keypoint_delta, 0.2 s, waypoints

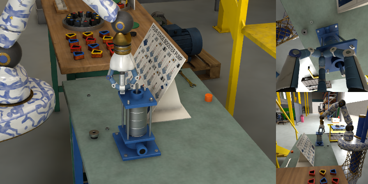R -41 748 1412, 1 100 0, 87 0 -49, 8, tips 0 -11 132, 11 6 132, -10 6 132. Base. Camera 958, 1 47 88, 100 -2 0

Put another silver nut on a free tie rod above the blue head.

R500500500507500496493500504t500503499i496498498m505498497
